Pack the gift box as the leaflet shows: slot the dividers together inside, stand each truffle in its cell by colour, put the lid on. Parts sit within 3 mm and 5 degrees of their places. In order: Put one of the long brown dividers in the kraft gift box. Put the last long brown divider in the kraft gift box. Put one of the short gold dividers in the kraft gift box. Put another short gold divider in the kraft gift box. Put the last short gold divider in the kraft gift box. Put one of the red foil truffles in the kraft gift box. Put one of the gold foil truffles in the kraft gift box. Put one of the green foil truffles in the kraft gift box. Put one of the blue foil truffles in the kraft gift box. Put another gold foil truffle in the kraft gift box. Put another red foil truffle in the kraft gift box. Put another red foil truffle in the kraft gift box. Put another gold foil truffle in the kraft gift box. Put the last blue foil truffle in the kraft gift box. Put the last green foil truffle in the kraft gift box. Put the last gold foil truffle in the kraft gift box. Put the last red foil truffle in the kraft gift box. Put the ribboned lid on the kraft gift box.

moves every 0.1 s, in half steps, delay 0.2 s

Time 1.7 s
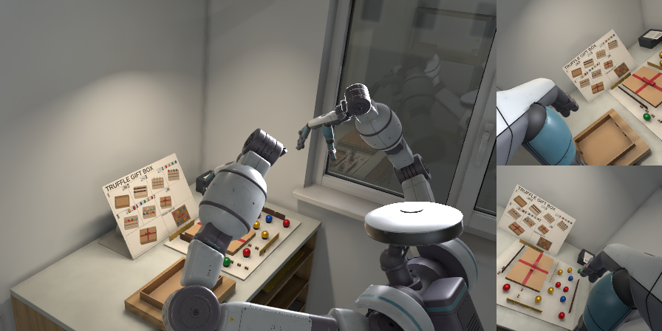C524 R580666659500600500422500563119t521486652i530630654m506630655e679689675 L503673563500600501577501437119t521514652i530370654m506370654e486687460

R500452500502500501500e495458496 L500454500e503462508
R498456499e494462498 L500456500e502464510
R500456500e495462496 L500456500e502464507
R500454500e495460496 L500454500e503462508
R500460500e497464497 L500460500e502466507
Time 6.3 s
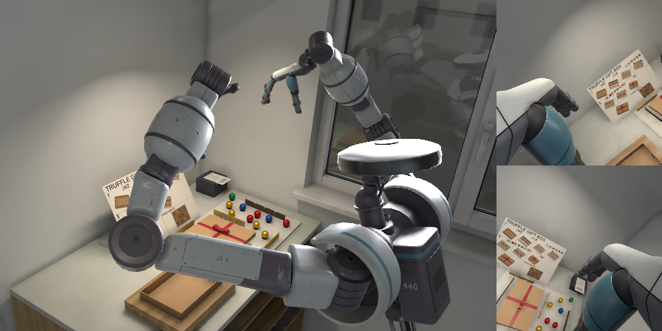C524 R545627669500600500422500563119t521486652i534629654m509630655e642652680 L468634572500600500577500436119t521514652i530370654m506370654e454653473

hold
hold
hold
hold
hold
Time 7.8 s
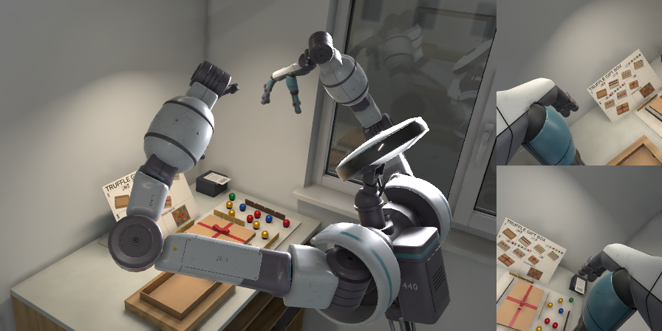C524 R544627669500600500422500563119t521486652i534629654m509630655e642652680 L467635572500600500577500436119t521514652i530370654m506370654e454653473

hold
hold
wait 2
R499516506500506500500t500503501i500494501m500497500e518498500
R499534514500512500500t500506501i500491501m500493500e536494499
R499556524500518500500t500509501i500489500m500490500e552496497 Le500498497
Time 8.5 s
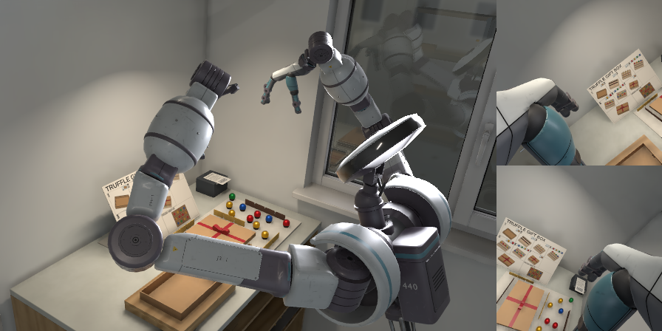C524 R544627669500600500422500563119t521486652i534629654m509630655e642652680 L467635572500600500577500436119t521514652i530370654m506370654e454653473

R498572530500524500500t500510501i500490500m500489500e547506498
R499586534500528500500t500510500i500490500m500489500e538522502
R496588537501530502500t500511500i500489500m500490500
R495592538500530500500t500511500i500489500m500490500
R498594538500532500500t500510500i500489500m500489500
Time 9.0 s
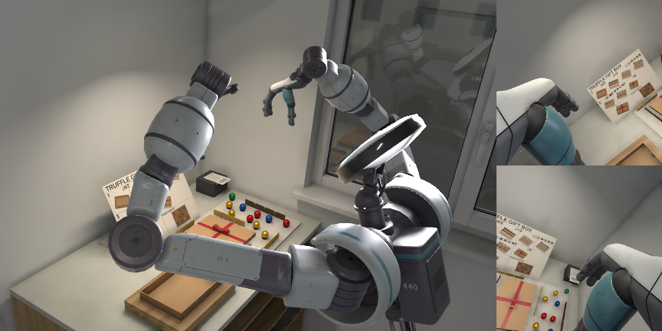C524 R544642675500600500435500576096t522499654i534614655m509617654e652653680 L467634572500600500577500436119t521514652i530370654m506370654e454653473

R496592537500532500500t500511500i500489500m501489500
R499590537500530500500t500510500i500489500m501489500
R498590535502530499500t500509500i500489500m500489500
R496592537503530500500t500509500i500489500m500489500
R496592537503530500500t500509500i500489500m500489500
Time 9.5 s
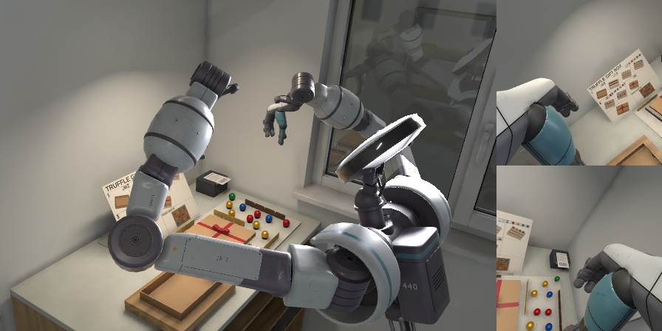C524 R543666685500600500458501591062t522515653i534596655m509600655e656662680 L467634572500600500577500436119t521514652i530370654m506370654e454653473

R496592537500530500500t500510500i500489500m500489500
R496590537500532500500t500510500i500495500m500489500e494524502
R496592537500532500500t500511500i500494500m500493500e491522502
R496590537502530499500t500511500i500496500m500495500
R496590537502530499500t500502499i500497499m500498499
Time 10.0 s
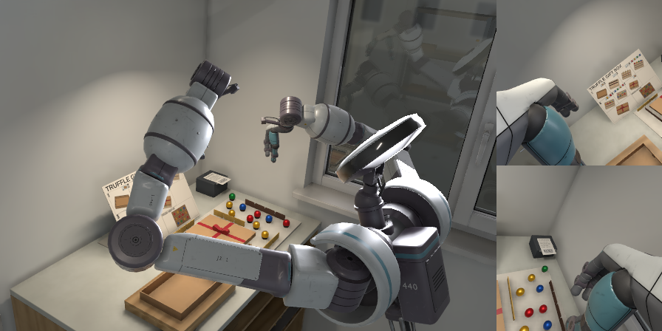C524 R542690695500600500485500599032t522529654i534580655m509582655e655670681 L467635572500600500577500436119t521514652i530370654m506370654e454653473

R498590535502530499500t501510497i499493498m499492498
R498592535500530500500t500502500i500499500m500498500
R498592538501530502500t500507499i500498500m500498500
R496592537503532500500t501514496i499495498m500495498
R496592537502532499500t499499501i500502501m500501501
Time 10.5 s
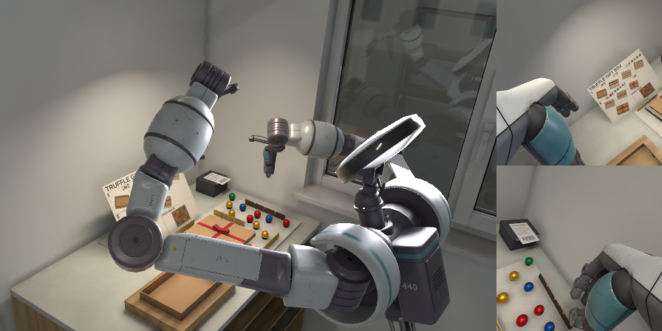C524 R542714704501600500513500599012t522542652i533573654m509574653e651677681 L467635572500600500577500436119t521514652i530370654m506370654e454653473

R496590537502530499500m500502501
R498592535500530500500
R498592535501530502500
R497588541503528500500
R497582547502526499500
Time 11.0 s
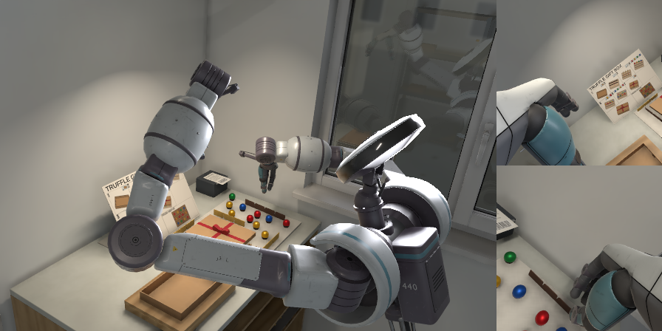C524 R541738714501600499540500592013t521542653i533575655m509575654e644687681 L467635572500600500577500436119t521514652i530370654m506370654e454653473

R495568553500520500500
R494552556501512502500
R497532547
R499516534
R500502518503500500500
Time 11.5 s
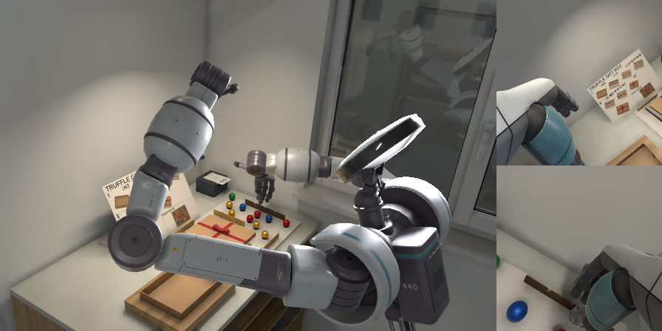C524 R540757726501600499558500582015t521541654i534576655m509576654e636694680 L467635572500600500577500436119t521514652i530370654m506370654e454653473

hold
hold
hold
R497512500
R496524501
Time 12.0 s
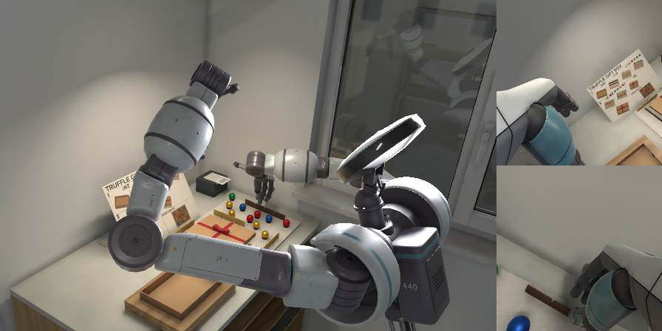C524 R540759731501600500558499581015t521541654i534576655m509576654e634695680 L467634572500600500577500436119t521514652i530370654m506370654e454653473

R496532501
R497532500
R500528500
R502522499
R501512502501500502500
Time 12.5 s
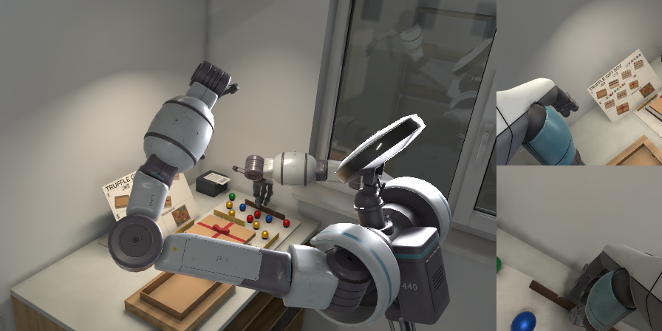C524 R539765731501600500558499581015t521541654i534576655m509576654e633697680 L467635572500600500577500436119t521514652i530370654m506370654e454653473

R500504500
hold
hold
Rt500503500i500497500m500498500
Rt500507500i500494500m500495500
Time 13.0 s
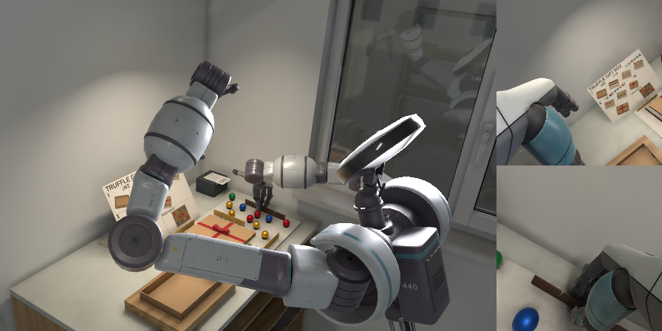C524 R539768731500600501558499582015t521541654i534576655m509576654e633698679 L467634572500600500577500436119t521514652i530370654m506370654e454653473

Ri500493500
Rt500506500i500493500m500495500
Rt500505500i500493500m500495500
Rt500504500i500495499m500495500
Rt500502499m500499500
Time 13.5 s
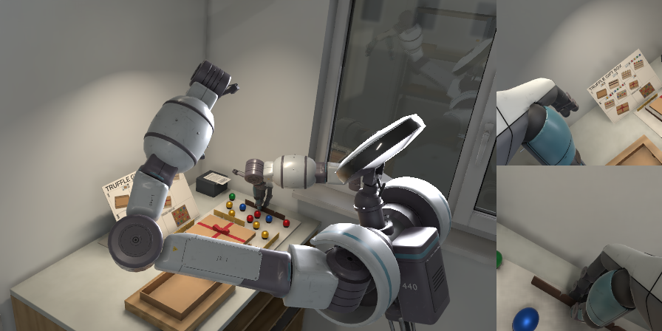C524 R539768731500600501558499582001t521548654i534568656m509570655e633698679 L467635572500600500577500436119t521514652i530370654m506370654e454653473

Rt501507497i499496498m500499499
Rt501512496i498494498m500497498
Rt502514495m499495497
Ri498493498
hold
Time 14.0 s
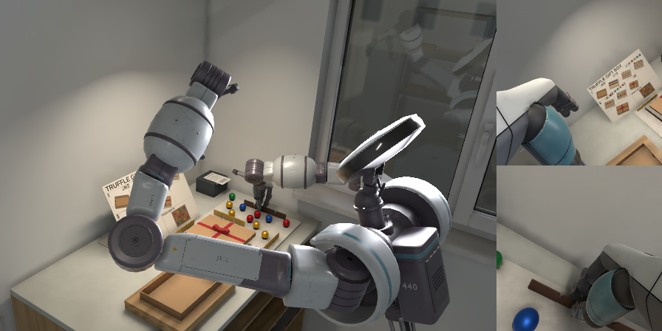C524 R539768731500600501558499582000t521549653i534566655m509568655e633698679 L467635572500600500577500436119t521514652i530370654m506370654e454653473

Rt502512496i499493497
hold
hold
R500478500
R499454498
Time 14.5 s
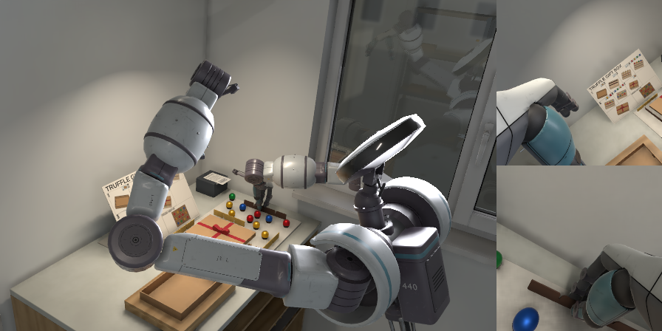C524 R539768731500600501558499582000t521549653i534565655m508568654e633698679 L467635572500600500577500436119t521514652i530370654m506370654e454653473

R492428484500494500500
R482426463500488500500
R470444434500478500500e504474505
R456472412500470500500
R451490398500466500500
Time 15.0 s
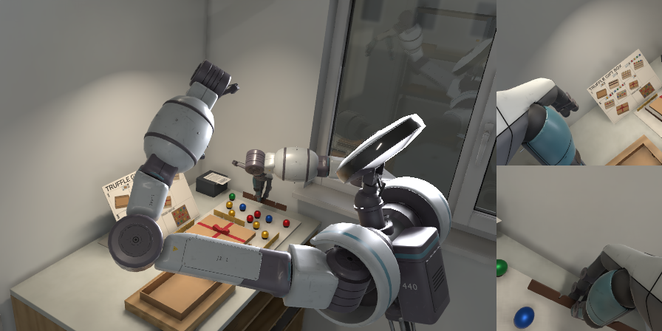C524 R537754726500600501553499585000t521549653i534566655m508568654e634694680 L467634572500600500577500436119t521514652i530370654m506370654e454653473

R448496395500464500500
R448498395500464500500
R449496397500464500500
R449496397498466501500
R449496397500466503500
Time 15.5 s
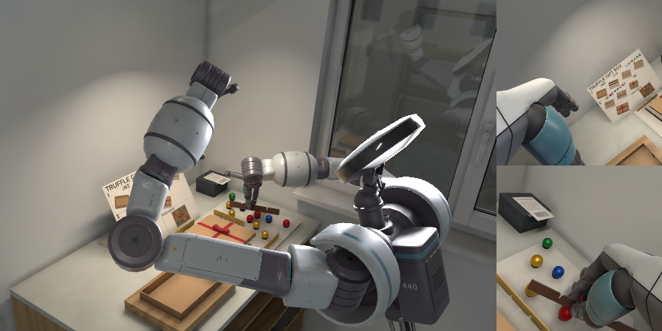C524 R523751700499600503524498597000t521549653i534566655m508568654e632693680 L467635572500600500577500436119t521514652i530370654m506370654e454653473

R449496397501464502500
R451496398500464500500
R451496396498464501500
R449496397498466501500
R449496397501466502500
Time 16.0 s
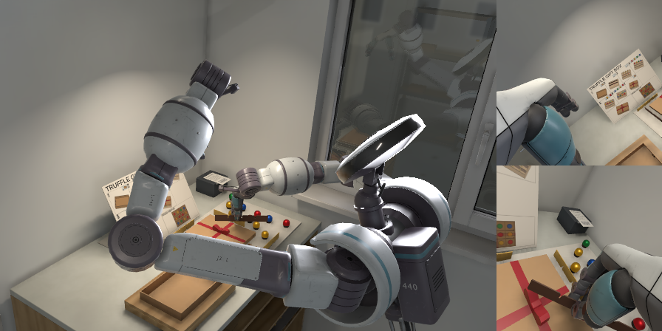C524 R510750673498600503493497600000t521549653i534565655m508568654e624694679 L467634572500600500577500436119t521514652i530370654m506370654e454653473

R449496397501464502500
R451496396500464500500
R451496396500464500500
R449496397500466503500
R451494398500466503500
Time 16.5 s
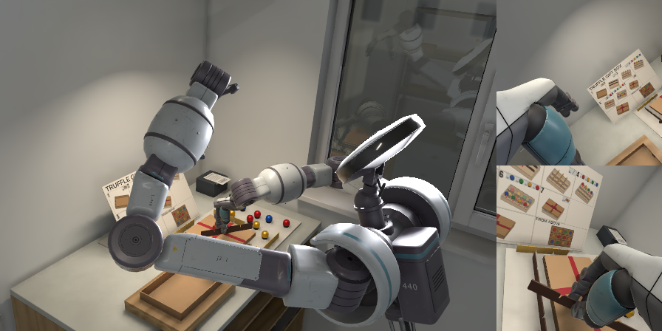C524 R497749646497600503462496592000t521549653i534565655m508568654e611695677 L467635572500600500577500436119t521514652i530370654m506370654e454653473

R451494398501464502500
R451496398500464500500
R449498397498464501500
R449496397500466503500
R449494397501466502500
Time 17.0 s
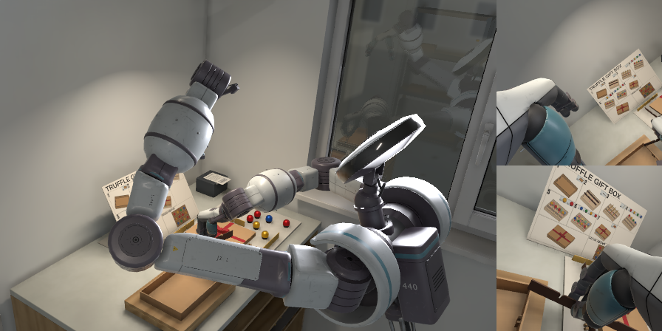C524 R483748619495600503435495575000t521549653i534565655m508568654e594695671 L467634572500600500577500436119t521514652i530370654m506370654e454653473

R451494398501466502500
R451496398500466503500
R451500398498468501500
R453508404498474501500
R458514413498482501500
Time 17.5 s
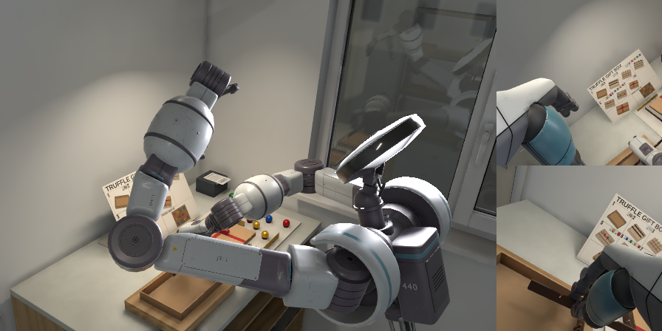C524 R470747593493600503415493552000t521549653i534565655m508568654e577695663 L467635572500600500577500436119t521514652i530370654m506370654e454653473

R470518434498490501500
R479514455
R489508480m500494497
hold
R501500502
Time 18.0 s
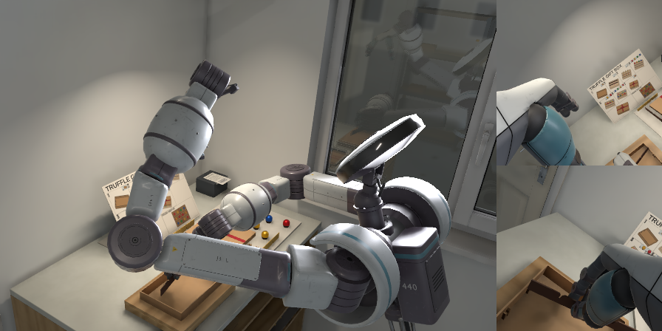C524 R461751575493600501409493542000t521549653i534565655m508568654e563697653 L467635572500600500577500436119t521514652i530370654m506370654e454653473

hold
R500502500501500502500
R498510501504502502500
R501518502
R500520500503502500500
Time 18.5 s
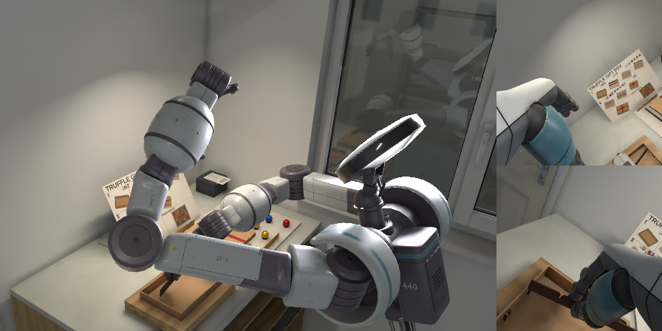C524 R461751575492600502409492542000t521549653i534565655m509568654e563697652 L467635572500600500577500436119t521514652i530370654m506370654e454653473

R500518500501504502500
R498512501500512500500
R497506503500522500500
R496500501500526500500
R494502499502524499500
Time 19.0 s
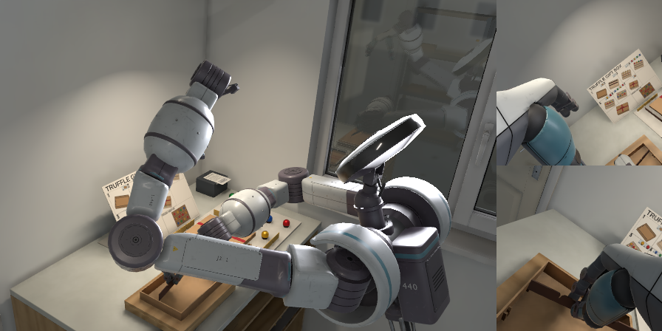C524 R461755575492600504412491548000t521549653i534565655m509568654e562699651 L467635572500600500577500436119t521514652i530370654m506370654e454653473

R497500500502514499500
hold
hold
hold
R498504501
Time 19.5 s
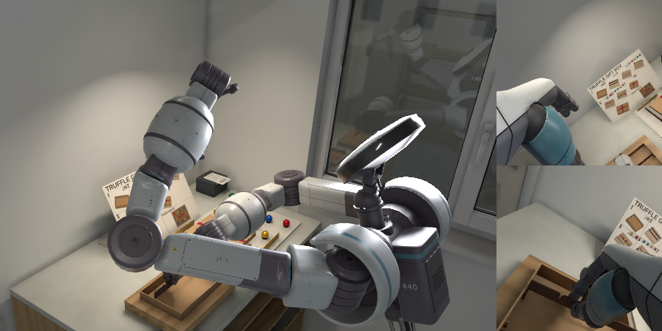C524 R460755575493600505420492559000t521549653i534565655m509568654e558700647 L467635572500600500577500436119t521514652i530370654m506370654e454653473

R497508500500502500500
R497514500
R500518500
R500522500
R500526500
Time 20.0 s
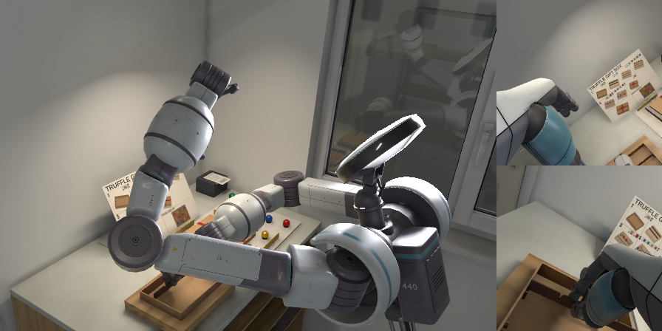C524 R459757576493600505420491560000t521549653i534565655m509568654e558701646 L467635572500600500577500436119t521514652i530370654m506370654e454653473

R500528500
R500526500
R500514500
hold
hold
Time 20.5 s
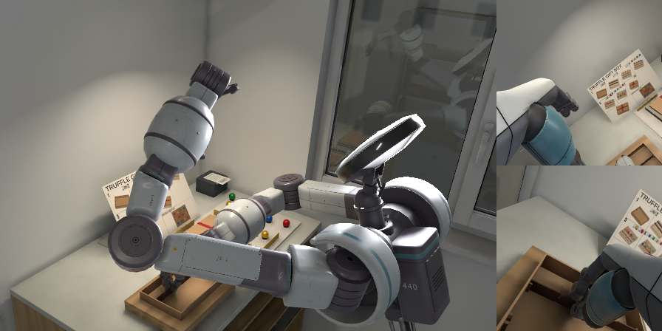C524 R459763576493600505420491560000t521549653i534565655m509568654e558704646 L467635572500600500577500436119t521514652i530370654m506370654e454653473

hold
Rt502506499i499497499m500497499
Rt500499500i500499500m500499500
Ri500501500m500501500
R500502500
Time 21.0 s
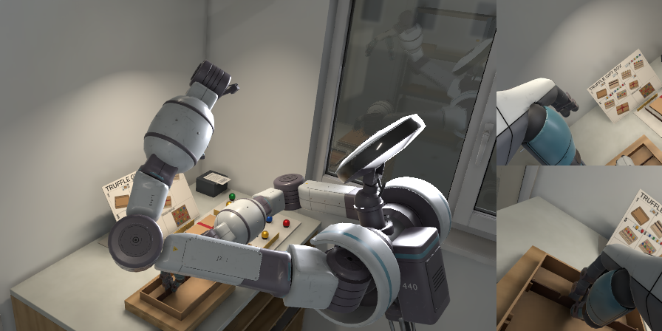C524 R460763576493600505420491560000t521549653i534566655m509568654e558704646 L467635572500600500577500436119t521514652i530370654m506370654e454653473

Rt500500499i500501500m500501500
Rt500499500i500502500m500502500
Rt500495500i500507500m500506500
Rt500494500i500508500m500506500
Rt501496500i500505500m500504500
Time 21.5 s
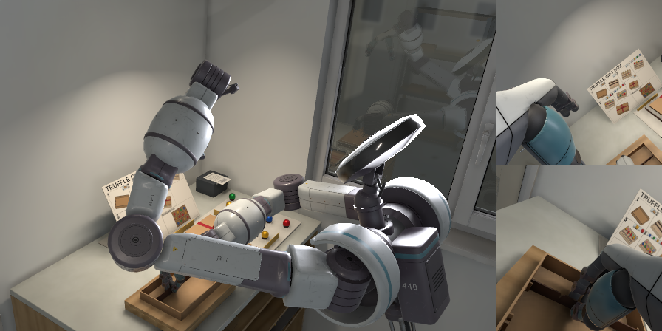C524 R460763576493600505420491560002t521547653i534568655m509570654e558704646 L467635572500600500577500436119t521514652i530370654m506370654e454653473

Rm499500500
Ri499500500m500499500
R500498500
hold
R500498500
R500498500
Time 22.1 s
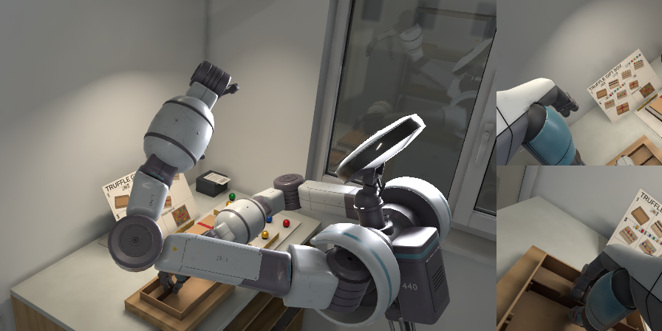C524 R460763576493600505420491560012t522542653i533574655m509574654e558704646 L467635572500600500577500436119t521514652i530370654m506370654e454653473

R500496500
R500486500
R500470500
R502452509500504500500
R505436525503514500500e498470507
R507442543504524499500e498460510
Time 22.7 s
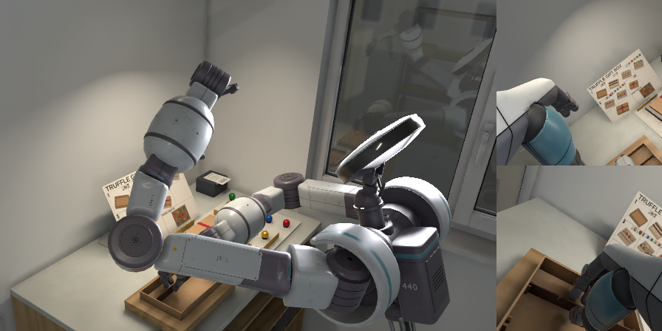C524 R460760576493600505420491560012t522542653i533574655m509574654e558702646 L467635572500600500577500436119t521514652i530370654m506370654e454653473

R510468559506532501500e495442509
R512496568506538501500e493428511
R511502571506540501500e492424506
R511504571507540499500e493442501
R511504571507540499500e492448496
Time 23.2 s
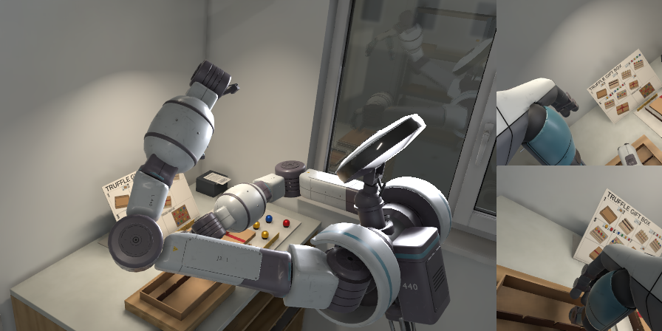C524 R462750587494599510435489576012t522542653i533574655m509574654e557690649 L467634572500600500577500436119t521514652i530370654m506370654e454653473

R512508568507540499500e491460495
R510506566507540499500e489458493
R511506564507540499500e488464492
R508504563507540499500e488460489
R508506561507540499500e487468487
